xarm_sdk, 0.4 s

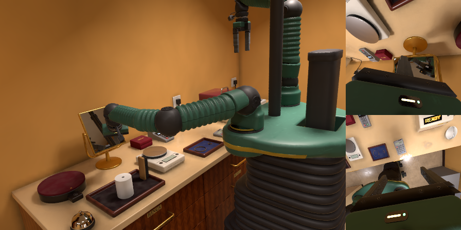R 333 -282 1404, 0 0 -100, 0 -100 0, 110. L 635 398 1039, 57 -37 -74, 55 83 1, 0. Base. Camera -391 1051 1492, 67 -69 -28, -73 -68 -9
right.set_servo_cartesian([333.0, -281.8, 1404.3, 179.9, 0.1, 0.0])
right.set_gripper_position(850)
left.set_servo_cartesian([635.0, 397.5, 1038.9, 179.1, 42.6, 145.7])
left.set_gripper_position(0)
base.move(0.0, 0.0, 0.0)

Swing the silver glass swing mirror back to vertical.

right.set_servo_cartesian([333.0, -281.7, 1404.2, 179.9, 0.1, 0.0])
left.set_servo_cartesian([650.2, 393.4, 1002.0, 179.9, 45.0, 158.4])
base.move(0.0, 0.1, 0.0)
